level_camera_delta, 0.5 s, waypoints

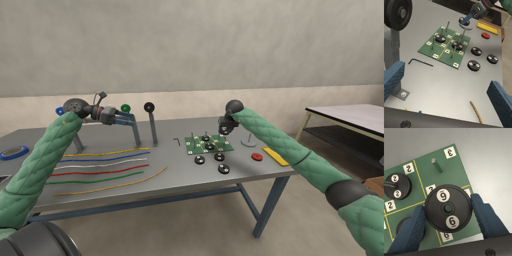R 212 396 721, -1 88 47, 100 0 2, 59. L -306 259 591, 86 38 35, 39 -4 -92, 110. Camera 510, 0 46 89, 100 0 0

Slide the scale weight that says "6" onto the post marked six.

R503512479500501500490 L499501501
